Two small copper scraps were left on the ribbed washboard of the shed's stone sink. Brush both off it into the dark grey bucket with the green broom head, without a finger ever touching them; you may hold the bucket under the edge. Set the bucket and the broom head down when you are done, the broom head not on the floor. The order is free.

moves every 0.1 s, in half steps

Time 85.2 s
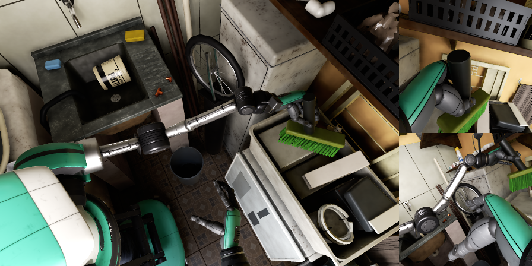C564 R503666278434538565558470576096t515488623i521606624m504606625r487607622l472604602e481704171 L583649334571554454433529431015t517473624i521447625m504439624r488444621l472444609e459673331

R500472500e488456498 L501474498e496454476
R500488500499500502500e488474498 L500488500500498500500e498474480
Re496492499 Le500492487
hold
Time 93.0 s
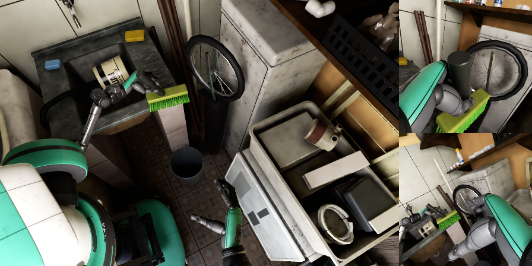C564 R503662279434538565558471576096t515488623i521606624m504606625r487607622l472604602e479698171 L453689398583556506488529405015t515473624i521447625m504439623r487442620l472444609e368718316

L497498500
hold
L498500499
hold
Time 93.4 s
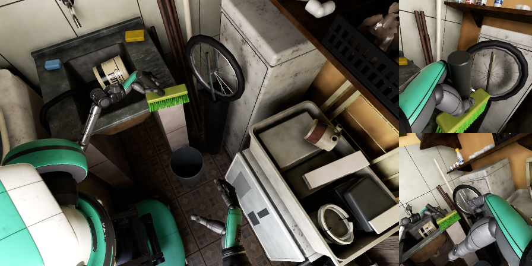C564 R503662279434538565558471576096t515488623i521606624m504606625r487607622l472604602e479698171 L453689398583556506488529405015t515473624i521447625m504439623r487442620l472444609e368718316

hold
hold
L498488506
L493480515500498500500
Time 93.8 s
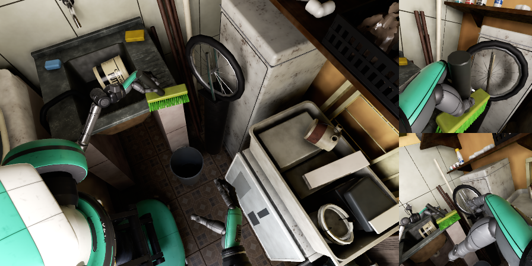C564 R503662278434538565558471576096t515488623i521606624m504606625r487607622l472604602e479698171 L453688399583556506488529405015t515473624i521447625m504439623r487442620l472444609e368718317

L485478534498494499500
L477484554498492499500
L475494562498490499500
L477502561498490499500
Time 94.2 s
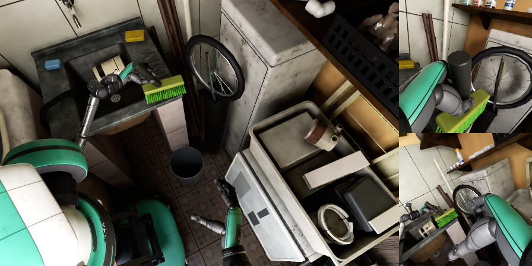C564 R503662279434538565558471576096t515488623i521606624m504606625r487607622l472604602e479698171 L449686410583555510493528404015t515473624i521447625m504439623r487442620l472444609e369717323

L482510545498492499500i498518491r501508497
L487512528498494499500
L493514515
L495510506501498498500i496515492m500513494
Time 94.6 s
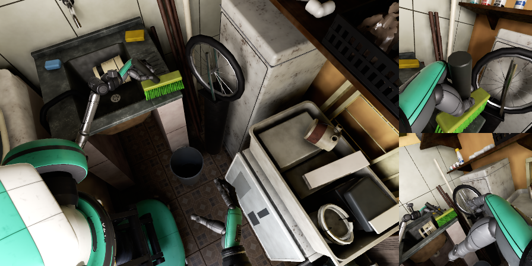C564 R503662279434538565558471576096t515488623i521606624m504606625r487607622l472604602e479698171 L446689415583555512496527404014t515473624i524449624m504439623r487442621l472444609e370717325

L499506502
hold
Lt501457479i495513494m501513494
hold
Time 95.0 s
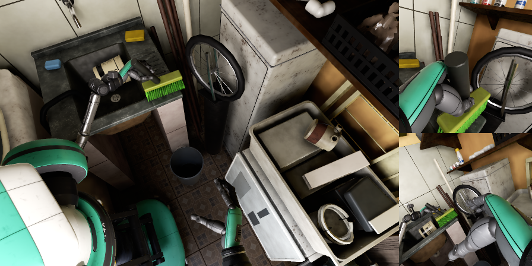C564 R503662279434538565558471576096t515488623i521606624m504606625r487607622l472604602e479698171 L446690416583555513497527404014t514473624i519448624m504439623r487442621l472444609e370717324

hold
Lt500477493i503511496m501507497r501504498
L498498499500500500500t501500500i504502499m500500501r501500500
Lt501501500i503501499m500499500r500499500l500499500
